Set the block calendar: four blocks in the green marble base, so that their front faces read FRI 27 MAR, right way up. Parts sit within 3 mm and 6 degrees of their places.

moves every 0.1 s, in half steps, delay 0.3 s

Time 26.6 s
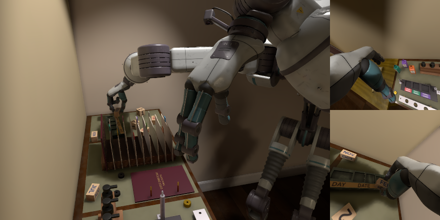C525 R435641562501600501400501504012t521535653i523580655m509554582e493550464 L520553345499600501563500577119t521514652i530370654m506370654e626564333

R485536499498484501500
R496526500
hold
hold
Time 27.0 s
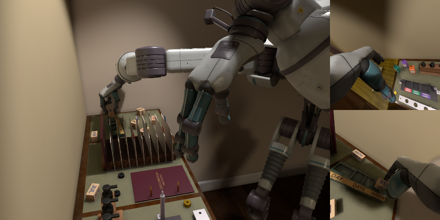C525 R426643562501600501404502470013t521535653i523580655m509555580e489555476 L520553345499600501563500578119t521514652i530370654m506370654e626564333

hold
R501502502501502504500
R501506504500504504500
R501506502500504504500
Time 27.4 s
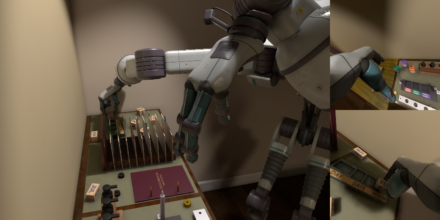C525 R426646561501600500405501469013t521535653i523580655m509555580e489556478 L520553345499600501563500578119t521514652i530370654m506370654e626564333

R501506502
R500510500
R500514500
R500512500
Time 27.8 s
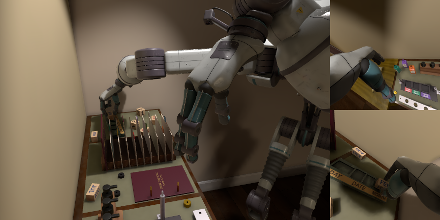C525 R426647562499600500404499470013t521535653i523580655m509555580e489556477 L520553345499600501563500578119t521514652i530370654m506370654e626564333

R500508500
Rt502507499m500501499
hold
hold
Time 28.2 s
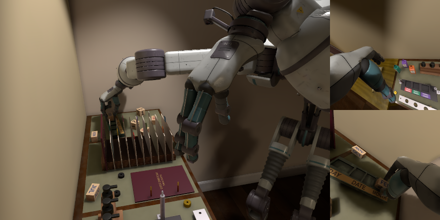C525 R426649562498600500404498471012t521535653i523580655m509555580e489557478 L520553345499600501563500577119t521514652i530370654m506370654e626564333

Rt502506499i501494499
Rt500502500i500498500
Rt500499500i500501500
hold
Rt500499500
Rt500499500i500501500
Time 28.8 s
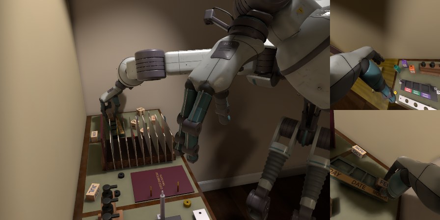C525 R426649562498600500404498470015t521534653i523581655m509556579e489557478 L520553345499600501563500578119t521514652i530370654m506370654e626564333

Rt500497500i499503500
Rt500493500i499508500m500499504
Rt500495500i499506500m500498509
Rm500498509
Rm500500508
Rm500500503
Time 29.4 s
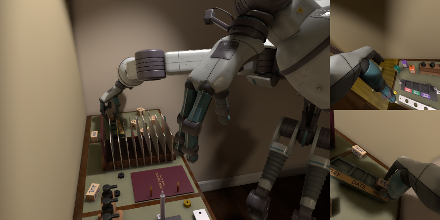C525 R426649562498600500404498471022t521528653i522587655m509555581e489557478 L520553345499600501563500578119t521514652i530370654m506370654e626564333

Rm500500503
Rm500500503
hold
hold
R500480500t501497500i500503500
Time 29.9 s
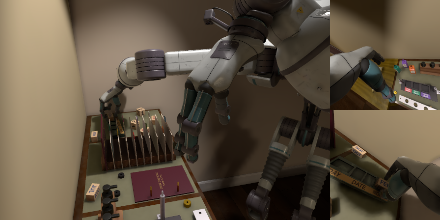C525 R426649562498600500404498471024t521527653i522589655m509554590e489557478 L520553345499600501563500578119t521514652i530370654m506370654e626564333

R503462497499502498500t500495500i499505500
R519452487497508499500t500495500
R538458471495518498500t500497500
R560472456490530497500
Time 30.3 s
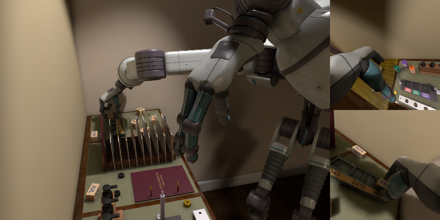C525 R426648562498600500404498471025t521527653i522590655m509554593e489557478 L520553345499600501563500578119t521514652i530370654m506370654e626564333

R573486445488536496500
R583498441489540498500
R585504441489542498500
R586508440487542499500
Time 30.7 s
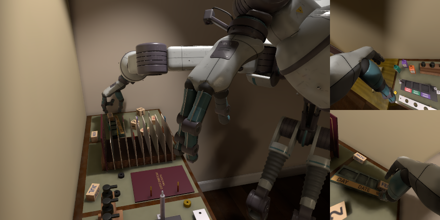C525 R433640557499600497402498482032t521522653i521594655m509554593e491549469 L520553345499600501563500578119t521514652i530370654m506370654e626564333

R586508440487540499500e537468428
R587510442487540499500
R585512442487540500500
R581514448488540502500
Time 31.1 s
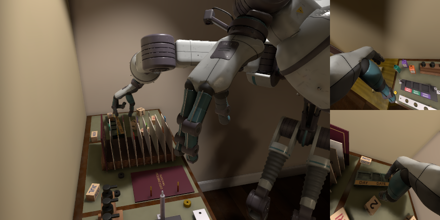C525 R450640544497599488401498512032t521522653i521594655m509554593e498540454 L520553345499600501563500578119t521514652i530370654m506370654e626564333

R577516454490536502500
R561516464492530501500
R546514474494522500500
R525510486
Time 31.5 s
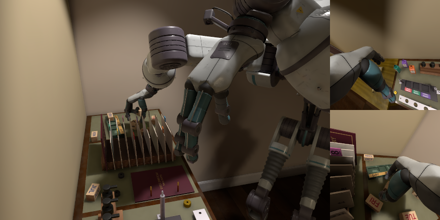C525 R467642532491598481408499539032t521522653i521594655m509554593e506535441 L520553345499600501563500578119t521514652i530370654m506370654e626564333

R509506496498504501500
hold
hold
R500504500t500502500i500497500
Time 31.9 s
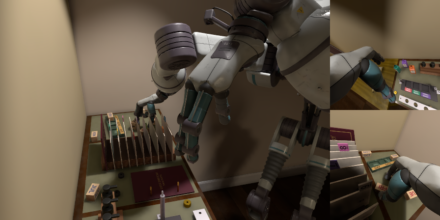C525 R477645526486597478416500554032t521522653i521594655m509554593e510533435 L521553345499600501563500578119t521514652i530370654m506370654e626564333

R500510500501500497500t500506500i501494500
R500516500i501494500
R500518500i501494500
R502520499t500504500i500494500
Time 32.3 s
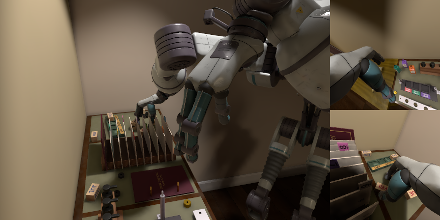C525 R477645526485596478416500554031t521522653i521593655m509554593e510533435 L520553345499600501563500578119t521514652i530370654m506370654e626564333

R500520500i500494500
R500518500t500504500i500494500
R500516500t500504500i501494500
R500512500t500504500i501494500
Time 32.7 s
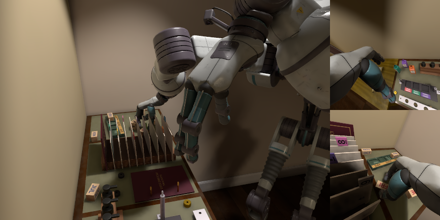C525 R477649527486597478416500554021t521528653i523585655m509554593e509536435 L520553345499600501563500578119t521514652i530370654m506370654e626564333

R500508500t500501500i500499500
Rt500503500i500496499m500500499
R502504499t501507499i501493498m500500497
Rt501508498i502491497m500499496
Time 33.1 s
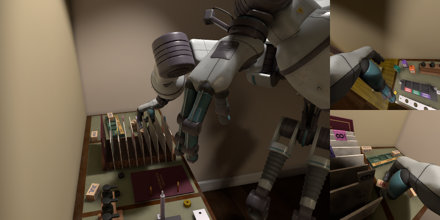C525 R477652527486597478416500554015t521532653i523579655m509554593e509539435 L520553345499600501563500578119t521514652i530370654m506370654e626564333

Rt501509498i502490498m500500496
R500498500t500509498i501490498m500500496
R500480500500494500500m500500496
R503460501500486500500m500500496
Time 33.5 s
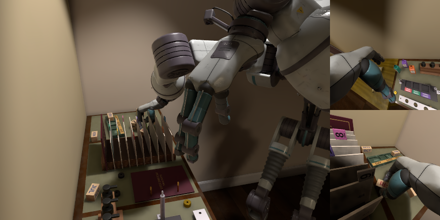C525 R477652527486597478416500554013t522533653i524578655m509554590e509540435 L520553345499600501563500578119t521514652i530370654m506370654e626564333

R508456505500470500500
R514466510498454501500t501509498m500500496
R518480513498442501500
R517488511498438501500m500500496e459532560
